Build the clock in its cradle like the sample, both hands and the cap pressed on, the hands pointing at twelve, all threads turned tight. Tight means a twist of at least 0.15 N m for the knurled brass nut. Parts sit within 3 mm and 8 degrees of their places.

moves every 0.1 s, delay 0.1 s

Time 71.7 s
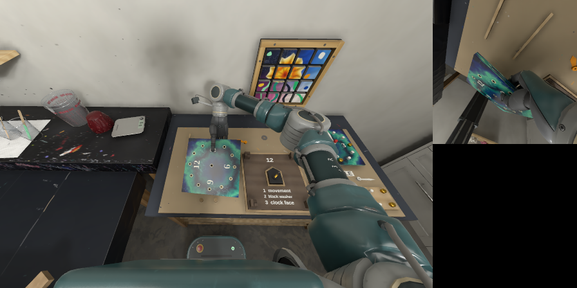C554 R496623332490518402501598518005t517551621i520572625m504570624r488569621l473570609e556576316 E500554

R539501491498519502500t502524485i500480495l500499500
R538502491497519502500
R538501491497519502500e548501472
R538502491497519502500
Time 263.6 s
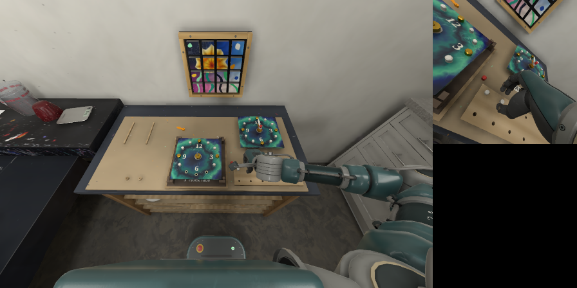C554 R533648327500600500500500600028t515525625i523568625m506568625r490540566l479539560e610579275 E500554

hold
hold
hold
hold
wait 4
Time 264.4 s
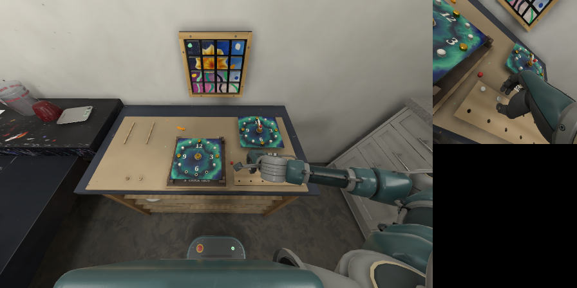C554 R536649327500600500500500600028t515525625i523568625m506568625r490540566l479539560e611578273 E500554

R498505500t500504499i500496500m500496500
R497511500t500506499i500498500m500499500r500500499
R498513500t499503500m500499500r500499500
R499510499t500502500i500499500m500499500r500499500
Rt500507498i500495499m500495499r500500498l500501498
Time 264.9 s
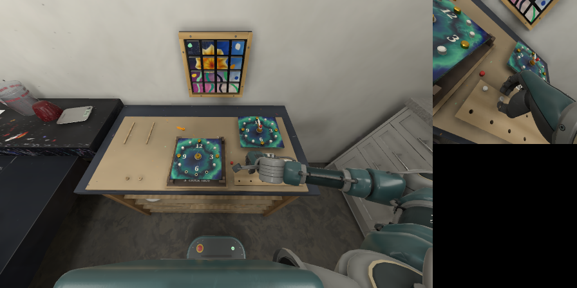C554 R535652327500600500500500600022t515530624i523566625m506567625r490540566l479539560e610580273 E500554

Rt500501500i500499500m501500500r500501500l500501500
R499500499t500505499i500497499m500498499r500501499l500500499
Rt500496501i500501501m500501501r500500501l500500501
hold
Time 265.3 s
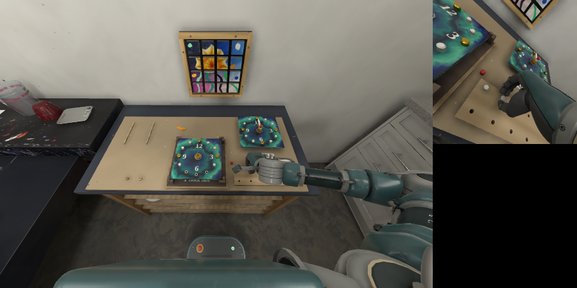C554 R535654327500600500500500600015t515534623i523563625m506564624r490541565l479539559e610580273 E500554

hold
hold
Rt500502500i501497500m500497500
Rt500505500i500495500m500495500
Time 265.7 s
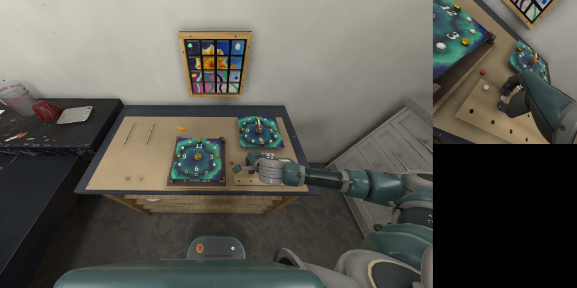C554 R535653327500600500500500600019t515530624i523563626m506564625r490540566l478539559e610580273 E500554

Ri500494500m500495500
Rt500504500i500493500m500495500
Rt500504500i500493499m500495500
Rt500504500i500492499m500494500
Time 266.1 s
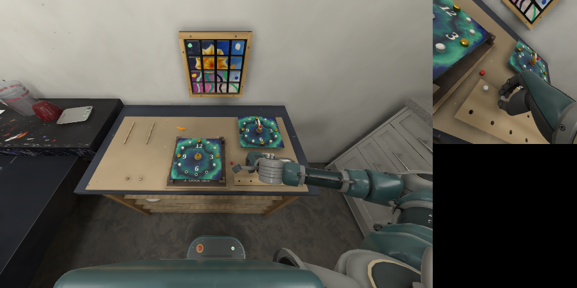C554 R535653327500600500500500600007t515535624i524556626m506558626r490540566l478539559e610580273 E500554

Rt500504499i499497499m500498499
Rt501510496i499496498m500495497r500500498l501500498
Rt501516493i498494497m499493495r500500497
R499500499t501513495i499495497r500500497l501500497
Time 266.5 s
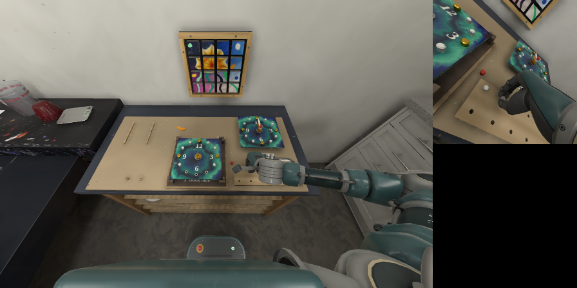C554 R535653327500600500500500600004t516536624i524553625m506557625r490540565l479539558e610580273 E500554

Rt500509497i499497498m500494497r500500497
Ri499497499r500500497l500500498
Rr500500497l500500498
R499497499r500500497l500500498
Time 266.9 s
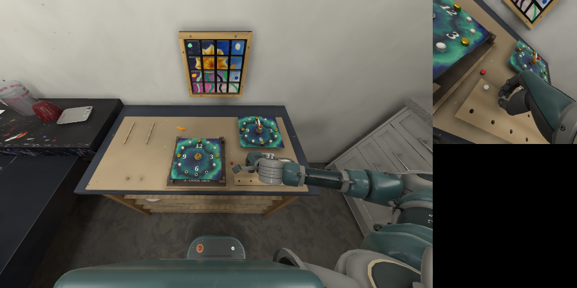C554 R535654327500600500500500600003t516537623i524553625m506558625r490540561l479540555e610580273 E500554

R499494499e501494501
R499490499r500501497l500501498
R498488499
R491487498
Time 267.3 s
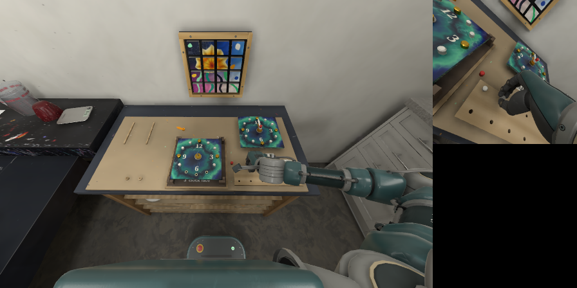C554 R535650327500600500500500600003t516537623i524553625m506558625r490541557l479540553e611578274 E500554

R481487497i499497499r499501499l500501498
R469486495
R459485494
R449483492t499508497r500502499e466514539
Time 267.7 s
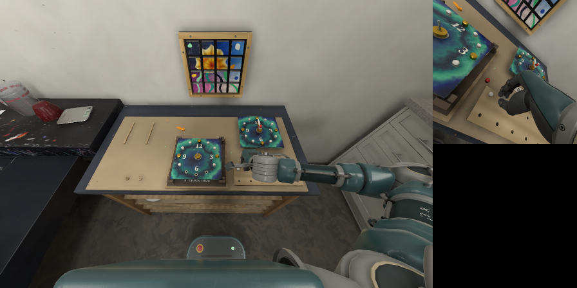C554 R524645325500600500500500600003t516537623i524553625m506558625r490542556l478541551e605582281 E500554

R441483491
R439486490500500499500
R441491491
R449498492i499498499e450516527
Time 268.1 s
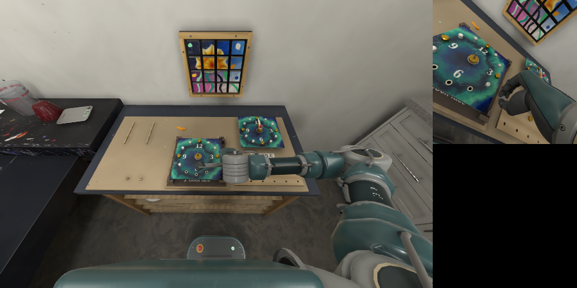C554 R501639322501600500500500600003t515537623i523553625m506558625r490543556l478541551e584590298 E500554

R459503493e459512519
R471505495e471509511
R480505496e481507506
R489502498
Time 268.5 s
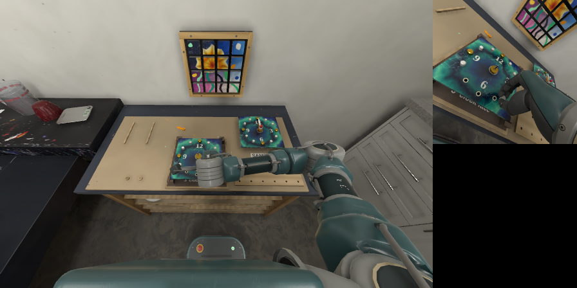C554 R488640320501600500500500600003t515537623i523553625m506558625r490543556l478541551e571594304 E500554

hold
hold
hold
hold
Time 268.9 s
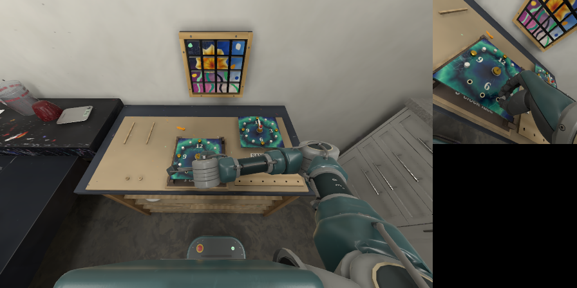C554 R487641320501600500500500600003t515537623i523553625m506558625r490543556l478541551e570594304 E500554

R498501499
R497503499
R497505499
R499506499
R500505499
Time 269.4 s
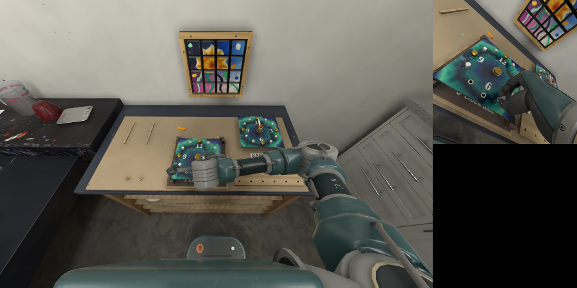C554 R486642320501600500500500600003t515537623i523553625m506558625r490543556l478541551e569595304 E500554

R500505499
R499504500
R499503499
R499502499
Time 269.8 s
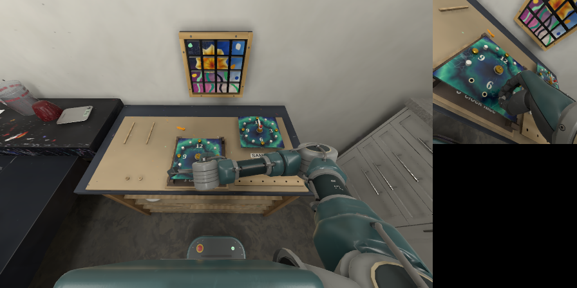C554 R486644320500600500500500600003t515537623i523553625m506558625r490543556l478541551e569596304 E500554

hold
hold
R499499499
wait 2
R499500499t499506498i500499499m500494497
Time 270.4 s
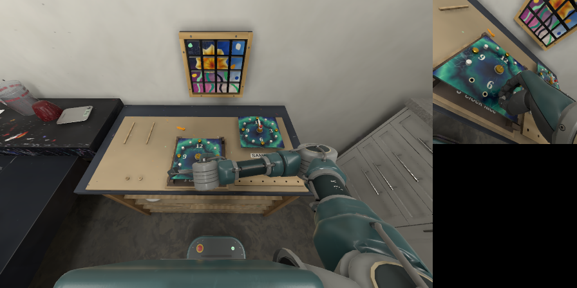C554 R486644320501600500500500600003t515537623i523553625m506558625r490543556l478541551e569596303 E500554

R499501499t500502499i500499500m500498499
Rt500499500i500501500m500501500
Rt500499500m500501500
Rt500498500i500502500m500502500
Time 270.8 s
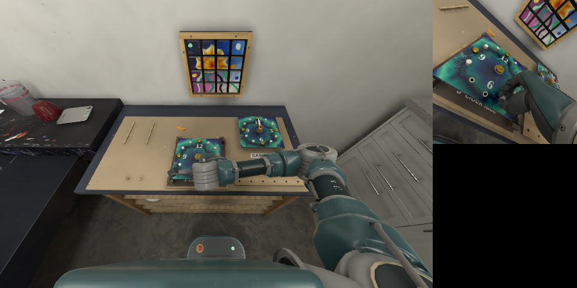C554 R486645320501600500500500600005t515536623i524553625m506559625r490543556l478541551e569596303 E500554

Rt500498500i500503500m500502500
Rt500494500i500508500m500506500r500499501l500499501
Rt500492501i500512501m500508500r500499502
R499496499m500506500r500498506l500499504
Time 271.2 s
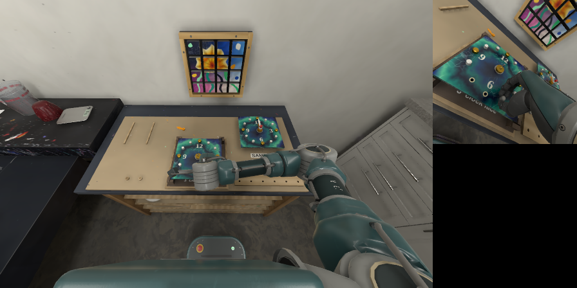C554 R486645320501600500500500600016t515531624i523560625m506564625r490542556l478541551e569596303 E500554

R499492499i500506500r500499504
R499489499t500498500r500499507l501499506
R500488500
R509490501r500499503l501499504
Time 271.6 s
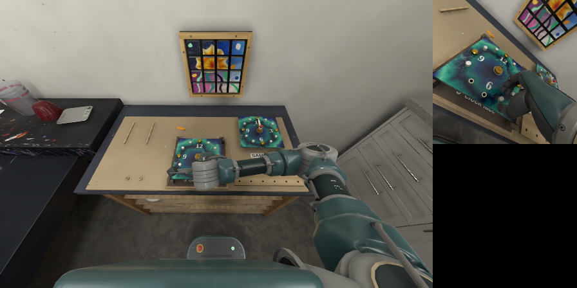C554 R486641320500600500500500600027t515526624i523568625m506568625r490541563l478539557e569595304 E500554

R520494503r500500502l500500502e523489495
R533498505r500500501l500500501e536486488
R541501507e545485481
R549508508e551485472
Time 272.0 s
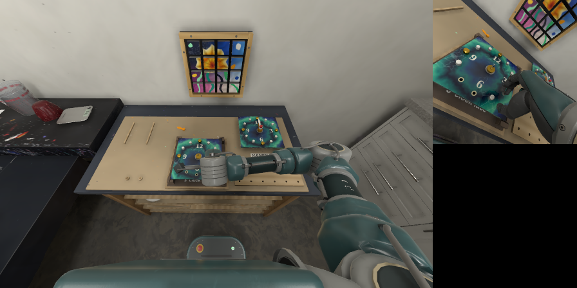C554 R496640322501600500500500600027t515526624i524568625m506568625r490540566l479539559e582590300 E500554

R551515509e550486466
R547518508e543487466
R538516506e532489471
R526512505e522491480
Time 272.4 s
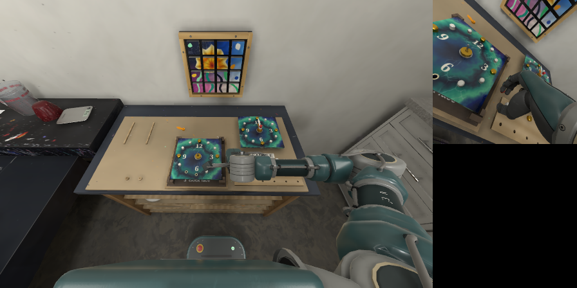C554 R514645325500600500500500600027t515526624i524568625m506568625r490540566l479539559e596586290 E500554

R517508503
R508504501
hold
hold
